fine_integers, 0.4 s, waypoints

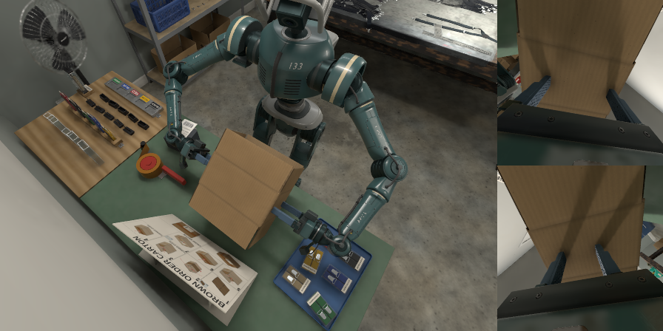R 477 -36 1060, 1 100 -1, -61 0 -80, 56. L 480 255 1063, 0 -100 1, 60 1 80, 105. Base. Camera 774 370 1830, -41 -33 -85, -60 80 -3
47697,-3630,105992,-15185,5189,4996,5569,48030,25458,106271,15007,5059,-5076,10546,0,0,0

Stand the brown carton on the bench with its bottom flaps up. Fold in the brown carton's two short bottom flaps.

47505,-3127,106700,-14364,7436,7384,5562,47912,24827,106910,14185,7304,-7392,10541,8,11,1
